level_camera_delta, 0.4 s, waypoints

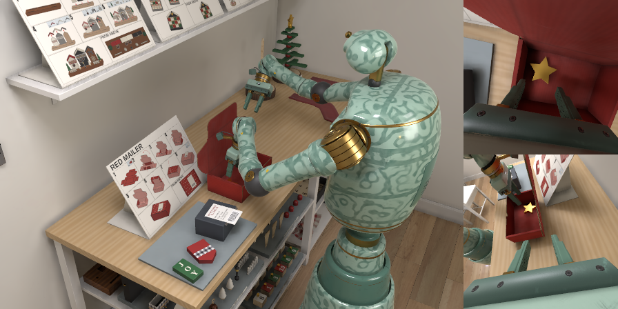R 91 918 1808, -37 70 -61, -86 0 52, 43. L 16 1041 1518, -18 98 12, 53 -1 85, 60. Base. Camera 1143, 0 54 84, 100 -1 0

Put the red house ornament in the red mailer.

R500500500500500500500 L470469428499507500523 B500500500
